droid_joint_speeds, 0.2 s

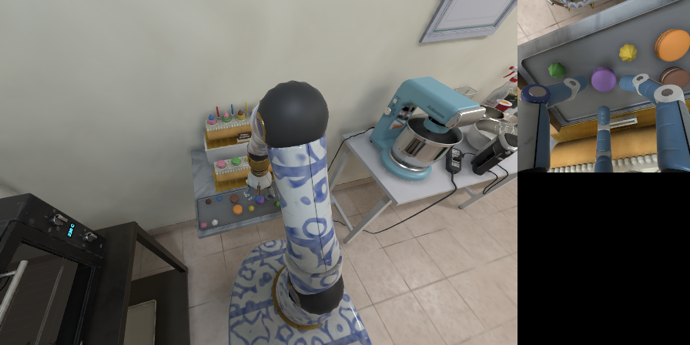R joints -14 23 -11 125 7 33 -45, 424 23 56, -1 -1 -100, 74 68 -1, 45, tips 0 -30 147, 26 15 147, -26 15 146. Torso joints 524. Base. Head -14 51. Camera 14 132 723, 61 -16 -78, -25 -97 0

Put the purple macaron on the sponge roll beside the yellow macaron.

[0.08, 0.11, 0.07, 0.05, 0.09, -0.17, -0.09, 0.68, 0.000, 0.000, 0.000, 0.000, 0.000, 0.000, 0.000, 0.000, 0.000, 0.000, 0.000, 0.000, 0.00, 0.00, 0.00]
